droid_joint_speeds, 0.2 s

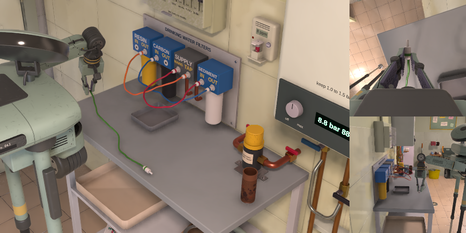R joints -102 109 73 108 -97 -102 -83, 543 375 113, 1 29 -96, 97 -23 -6, 15. Torso joints 587. Base. Camera -373 -1306 1190, 53 66 -54, 78 -62 0

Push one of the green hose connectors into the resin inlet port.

[0.39, 0.07, -0.12, -0.49, 0.07, 0.02, 0.77, 1.00, 0.003, 0.000, 0.000, 0.00]
